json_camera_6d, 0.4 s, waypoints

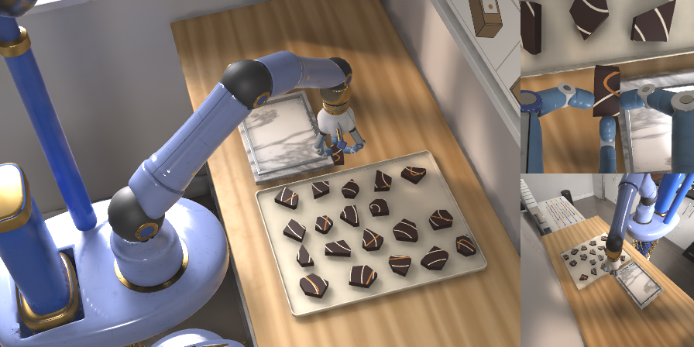R 187 -59 2015, 8 64 76, -90 -28 33, 27, tips 0 -24 132, 19 11 132, -16 10 131. Base. Camera 2428, -8 -63 -77
{"arm": {"position": [0.187, -0.059, 2.015], "rotation": [-0.421, 0.718, -0.554, -0.903, -0.275, 0.330], "gripper": 0.027, "thumb": [0.000, -0.024, 0.132], "index": [0.019, 0.011, 0.132], "middle": [-0.016, 0.010, 0.131]}, "base": [0.000, 0.000, 0.000]}

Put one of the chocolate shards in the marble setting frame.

{"arm": {"position": [0.133, -0.091, 2.052], "rotation": [-0.205, 0.762, -0.614, -0.976, -0.111, 0.188], "gripper": 0.012, "thumb": [0.000, -0.018, 0.129], "index": [0.014, 0.005, 0.129], "middle": [-0.014, 0.008, 0.130]}, "base": [0.000, 0.000, 0.000]}
